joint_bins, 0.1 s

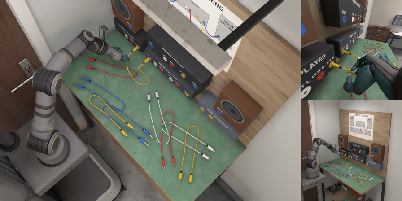R joints -29 31 0 92 123 -59 -14, 574 117 125, 62 6 -78, -1 -100 -9, 10, tips 15 24 90, 14 55 92, 5 36 62. Torso joints 538. Base. Camera 93 -588 1593, 26 28 -92, 74 -68 0

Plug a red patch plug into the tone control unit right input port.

124 124 126 141 112 137 137 32 128 128 128 128 128 128 128 128 128 128 128 128 128
